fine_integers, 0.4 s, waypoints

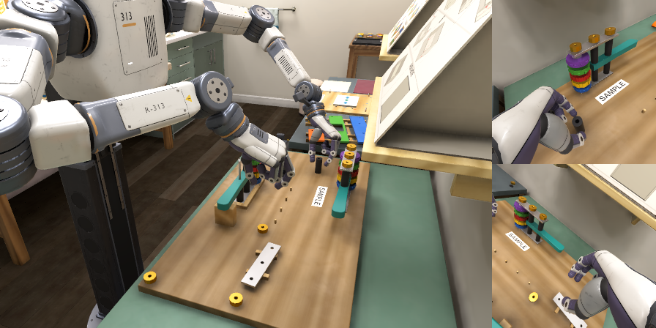R 493 -137 195, -4 16 -99, 97 26 0, 35, tips 15 21 124, 23 72 125, 6 72 126, -10 40 66, -21 39 60. L 542 257 59, -11 -41 -91, -97 26 0, 18, tips 15 -24 124, 15 -70 125, 7 -44 74, -10 -40 66, -21 -39 59. Base. Camera 687 -747 567, -32 83 -46, 93 36 -1
49312,-13681,19462,-18313,-23787,-1567,3530,1464,2147,12427,2343,7152,12521,625,7201,12559,-978,4011,6588,-2125,3893,5953,54220,25689,5946,16839,-21952,3702,1804,1519,-2364,12448,1507,-6973,12544,660,-4362,7372,-981,-3994,6605,-2117,-3858,5926,0,0,0

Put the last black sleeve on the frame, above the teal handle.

49328,-13667,19484,-18312,-23787,-1571,3518,1464,2100,12458,2344,7144,12525,626,7184,12554,-997,3977,6596,-2122,3913,5926,54229,25707,5835,16849,-21957,3712,1078,1519,-2864,12448,1507,-6473,12544,656,-4372,7394,-987,-4002,6570,-2089,-3859,5925,-2,15,-2
